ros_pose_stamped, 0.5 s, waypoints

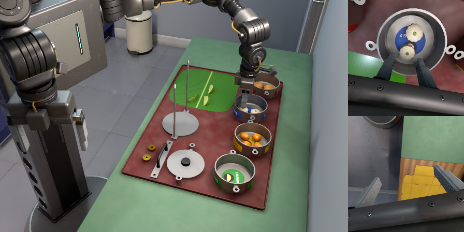R 441 -240 361, 0 0 -100, 76 65 0, 110. L 504 504 62, 0 0 -100, 42 -91 0, 43. Base. Camera 950 -485 867, -48 60 -64, 78 63 1
right_pose: {position: {x: 0.4410, y: -0.2405, z: 0.3613}, orientation: {x: 0.421, y: 0.907, z: 0.001, w: 0.001}}
right_gripper: {position: 0.1100}
left_pose: {position: {x: 0.5035, y: 0.5038, z: 0.0618}, orientation: {x: 0.976, y: 0.216, z: 0.001, w: 0.000}}
left_gripper: {position: 0.0430}
base: {forward: 0.0000, left: 0.0000, turn_left: 0.000}

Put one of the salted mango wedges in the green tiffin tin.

right_pose: {position: {x: 0.4405, y: -0.2403, z: 0.3616}, orientation: {x: 0.421, y: 0.907, z: 0.001, w: 0.002}}
left_pose: {position: {x: 0.4100, y: 0.5211, z: 0.0911}, orientation: {x: 0.812, y: 0.583, z: -0.003, w: 0.002}}
left_gripper: {position: 0.0355}
